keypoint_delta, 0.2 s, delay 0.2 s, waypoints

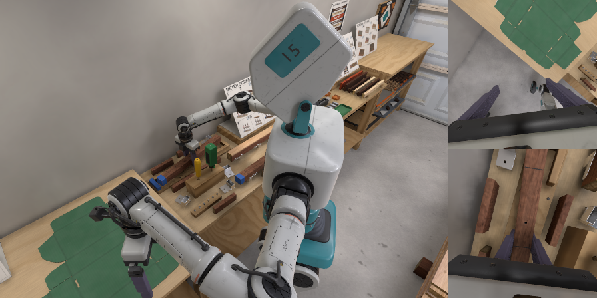R -179 992 1075, 7 99 8, 78 0 -63, 38. L -183 663 339, 0 100 0, -2 0 100, 128. Base. Camera 1020, 0 64 77, 100 1 0

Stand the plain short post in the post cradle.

R500503501492501507511500492 L500499501 B500500500
